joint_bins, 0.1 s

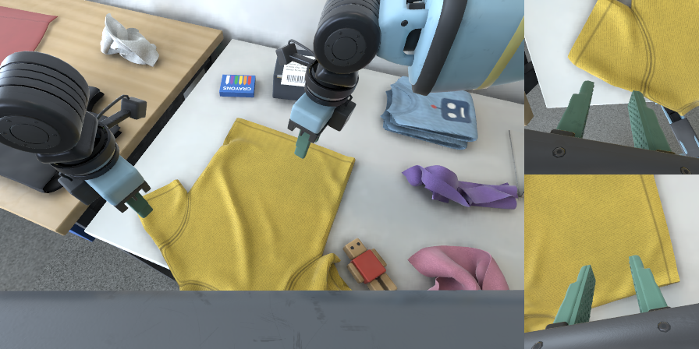R joints 130 28 -104 103 97 -75 20, 493 -84 881, 2 7 -100, 82 -58 -2, 37. L joints 123 54 -96 133 88 -86 41, 380 206 872, 0 0 -100, -62 -78 0, 38. Torso joints 365. Base. Head 0 58. Camera 197 0 1251, 52 0 -85, 0 -100 0

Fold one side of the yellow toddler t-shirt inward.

126 119 126 115 130 132 120 86 127 127 127 125 126 129 131 87 128 128 128 128 128 128
